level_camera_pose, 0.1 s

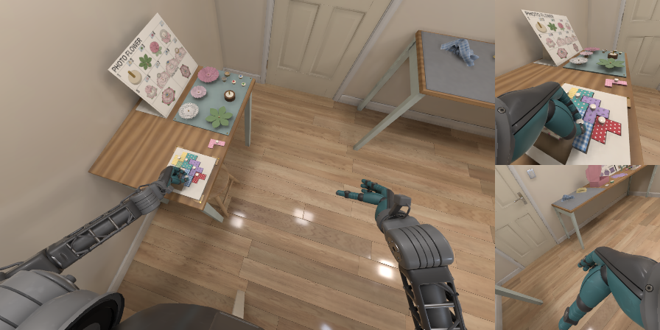R 323 529 146, -45 69 56, 89 30 35, 96, tips 15 -12 123, 21 106 124, 4 106 125, -13 107 122. L -280 761 264, 47 86 20, 37 1 -93, 3, tips 16 -34 124, 16 -59 126, 7 -44 68, -10 -41 61. Base. Camera 1576, 0 92 39, 100 0 0
R581632287455569556589530535096t500500500i500500500m500500500r500500500 L430690316547586520537501407003t500500500i500500500m500500500r500500500 B500500500

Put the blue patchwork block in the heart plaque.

L430691316547586521537502407000t501494498i501506499
